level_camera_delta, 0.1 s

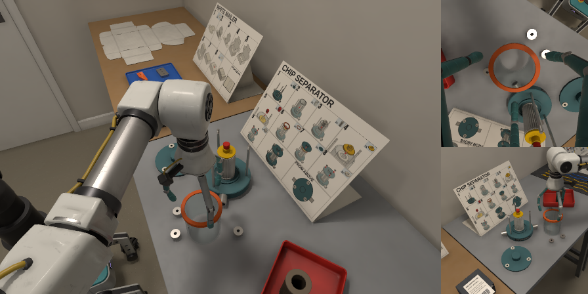R -56 563 363, 0 100 0, -38 0 93, 122, tips 0 -67 200, 58 34 200, -58 34 200. Base. Camera 705, -1 72 70, 100 1 0

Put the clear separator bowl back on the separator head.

R500501500500500500501t500500500i500500500m500500500 B500500500
